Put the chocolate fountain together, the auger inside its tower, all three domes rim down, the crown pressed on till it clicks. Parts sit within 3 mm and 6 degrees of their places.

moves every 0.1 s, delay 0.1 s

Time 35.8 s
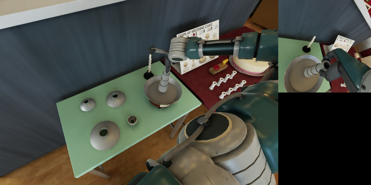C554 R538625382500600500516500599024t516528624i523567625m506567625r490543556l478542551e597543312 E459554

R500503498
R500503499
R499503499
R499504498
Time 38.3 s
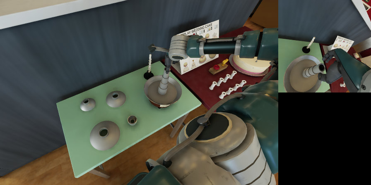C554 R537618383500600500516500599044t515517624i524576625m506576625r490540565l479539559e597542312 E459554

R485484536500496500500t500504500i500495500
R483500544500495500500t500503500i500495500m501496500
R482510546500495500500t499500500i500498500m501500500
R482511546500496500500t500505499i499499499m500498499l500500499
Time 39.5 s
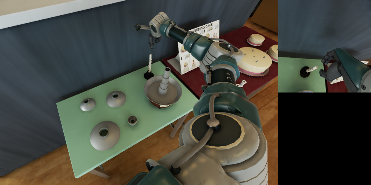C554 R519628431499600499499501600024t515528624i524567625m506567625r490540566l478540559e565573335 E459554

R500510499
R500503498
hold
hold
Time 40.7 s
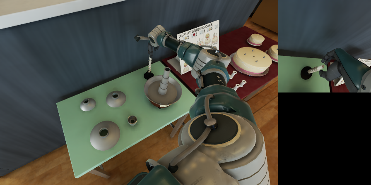C554 R519642433500600500499500600025t515527625i524566626m506567625r490540566l478539560e560579335 E459554

R500503498t500506500i500493500m500495500
Rt500505500i500493500m500494500
Rt500505500i500493500m500494500
Rt500505500i500493500m500494500
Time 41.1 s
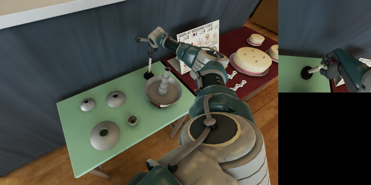C554 R519644433500600500499500600010t515534625i524557626m506559626r490540566l478539560e560580335 E459554

Rt500505500i500493500m500494500
Rt500502499i500497499m500499499
Rt500506498i499496498m500498498l501500499
Rt501511496i498495497m499496497r500500497l501500497
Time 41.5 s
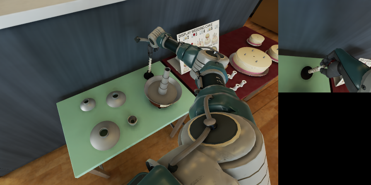C554 R519644433500600500499500600006t515535625i524554626m507557625r490540566l479539560e560580335 E459554

Rt502514496i498494498m499494498
Rt502512496r500500497l501500497
R500496498r500500497l501500498
R500494498t501511496i498493497m500494497r500500497l500500498
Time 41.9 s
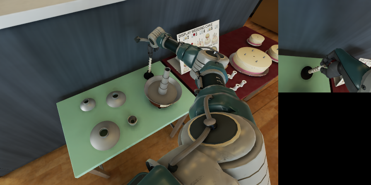C554 R519643433500600500499500600004t515536624i524554626m506556626r490540562l479539556e560579335 E459554

R500488498r500500497l500500498
R500482498
R500474498i499494498m500495498r500501497l500501498
R500467497
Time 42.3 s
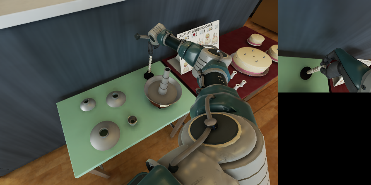C554 R519637433500600500499500600004t515536624i524554626m506556625r490540559l479540553e562577335 E459554

R500458497
R500452496r499501499l500501498e506481503
R501448494e506481503
R502446492e506482502
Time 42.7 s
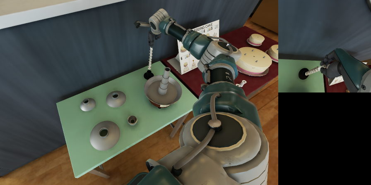C554 R519617432500600500499500600004t515536624i524553626m506556626r490541557l478541551e566570336 E459554

R503447488499499500500r500501499
R505448484500498500500
R507450480500495500500
R509452475500492500500
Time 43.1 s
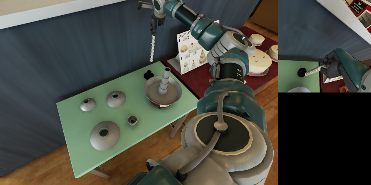C554 R522596426500600500495500600004t515536624i524553626m506556626r490542556l478541551e572563334 E459554

R510455470499490500500
R511457467499488500500
R512460464500487500500
R513463461500487500500
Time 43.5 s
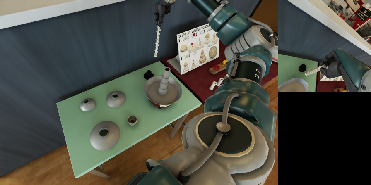C554 R526578413500600500479500598004t515536624i524553626m506556626r490542556l478541551e582556328 E459554

R514467459499487500500
R514471458499486500500
R514480458499486501500
R514489460499487501500
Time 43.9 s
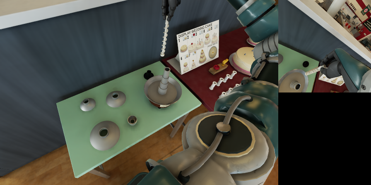C554 R532566396500600500460500592004t515536624i524553626m506556626r490542556l478541551e594548316 E459554

R512500465499490500500e525484466
R510508470500492500500e521488468
R507515478
R505518484499498501500
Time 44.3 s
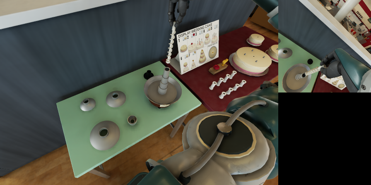C554 R537568384500600501450500586004t515536624i524553626m506556626r490542556l478541551e603542304 E459554

R502518491
R501514495500500500500
R500509498
R499505499
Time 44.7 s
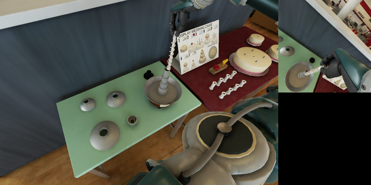C554 R538575382500600500449500586004t515536624i524553626m506556626r490542556l478541551e605541300 E459554

hold
hold
hold
Rm500494497r500501499l500501500
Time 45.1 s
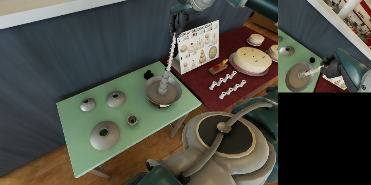C554 R538575382500600500449500586004t515536624i524553626m506556626r490542556l478541551e605541300 E459554

hold
hold
R499499499t501508498i498495498m500496497
R499500502
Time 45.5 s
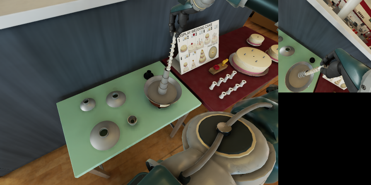C554 R538575382500600500449500586004t515536624i524553626m507556625r490543556l478542551e605541300 E459554

R498500504
R498501504i499496498m499496498r500500501
R498501504
R499501502
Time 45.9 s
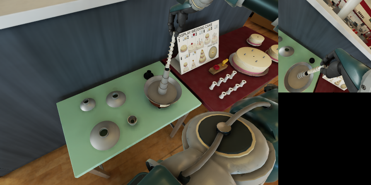C554 R537576384500600500449500586004t515536624i524554625m506556625r490543556l478542551e604541302 E459554

R499500500t501509497i499495498m500495498
R500501499r500500499
R499502499
R500503498
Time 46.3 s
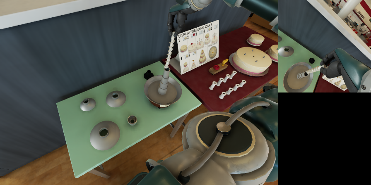C554 R537577385500600500449500586004t515536624i524554625m506556625r490543556l478542551e603541302 E459554

R499504498
R499499498t502510497
Ri498495498
hold
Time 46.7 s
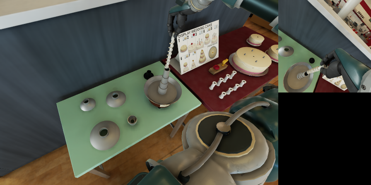C554 R537577385500600500449500586004t515536624i524554625m506556625r490543556l478542551e603541302 E459554

hold
hold
hold
R500496499
